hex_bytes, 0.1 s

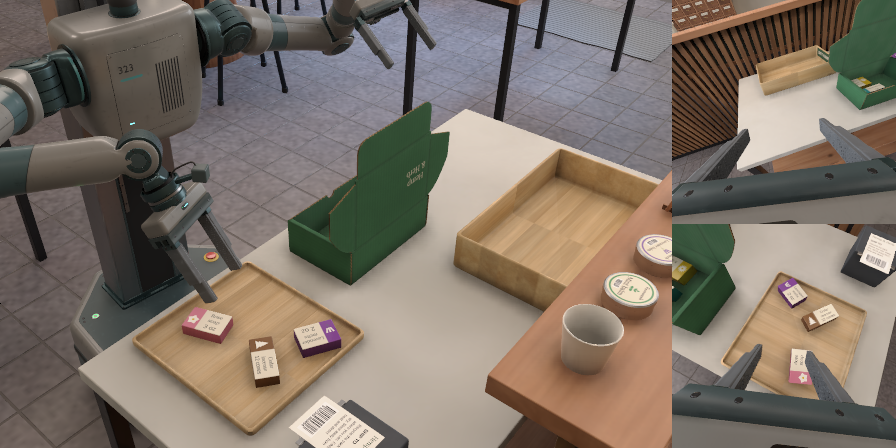R -204 837 941, 44 88 -17, -37 1 -93, 79. L 173 719 1618, 54 57 -62, -78 7 -62, 128. Base. Camera 927, 0 61 80, 100 1 0

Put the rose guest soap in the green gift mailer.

7C18638047F07F37EE6128028047FD800800800000800800800
